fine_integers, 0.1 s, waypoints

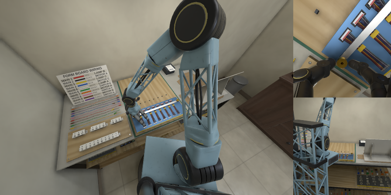R 371 364 61, 0 1 -100, -43 -90 -1, 29, tips 0 -27 176, 30 122 159, 0 25 178, -30 124 157. Base. Head 7 54. Camera 13 212 829, 59 7 -81, 12 -99 0
37138,36444,6124,-30589,6868,-24,2900,0,-2736,17598,3034,12215,15929,0,2494,17759,-3034,12442,15697,0,0,0,1180,9376

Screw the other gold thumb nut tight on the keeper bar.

37199,36357,6083,-30480,7354,-24,2332,0,-2336,17598,3034,12515,15729,0,2194,17859,-3034,12457,15736,7,4,1,1046,9260
